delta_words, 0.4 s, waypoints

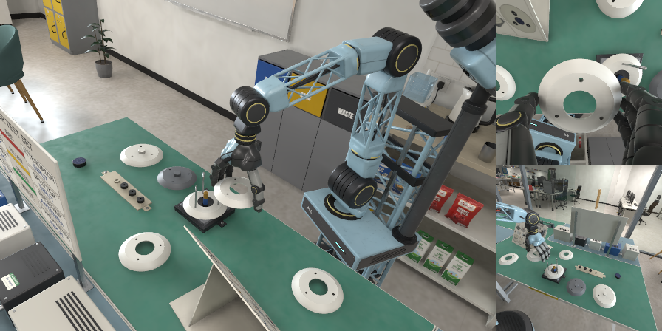R 47 650 798, 0 100 -1, -69 1 72, 145, tips 0 -84 177, 30 78 179, 0 84 178, -30 78 179. Base. Camera 826, 7 57 82, 99 -12 0

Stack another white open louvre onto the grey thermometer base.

R left 102 down 11 away 83 tipaway 1 ccw 4 close 15t500513504i500495501m500489503r500496501 B500500500
